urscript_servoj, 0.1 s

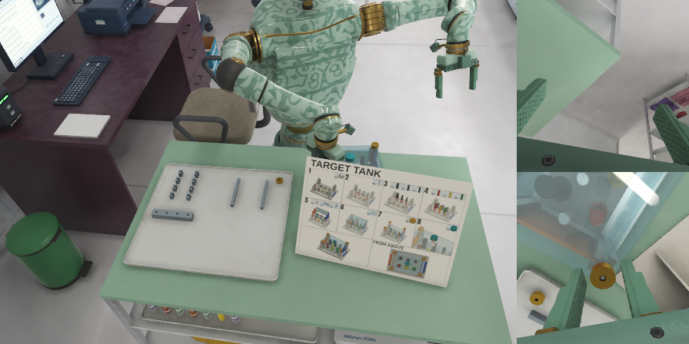R joints 120 20 -123 92 133 -77 148, 509 -105 112, 0 1 -100, 91 42 0, 36. L joints 132 85 -107 127 119 -102 74, 428 378 231, 38 0 -92, 0 100 0, 110. Torso joints 307. Base. Camera 1312 -477 1056, -67 13 -73, 28 96 -8
servoj([2.0915, 0.3556, -2.1510, 1.6122, 2.3217, -1.3403, 2.5854]) # right
rq_move(171) # right
servoj([2.3120, 1.4818, -1.8719, 2.2209, 2.0789, -1.7818, 1.2966]) # left
rq_move(0) # left
set_torso([0.307])
set_base([0.000, 0.000, 0.0000])

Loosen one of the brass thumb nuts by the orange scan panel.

servoj([2.0931, 0.3554, -2.1520, 1.6146, 2.3220, -1.3391, 2.5917]) # right
set_base([0.000, 0.000, 0.0003])
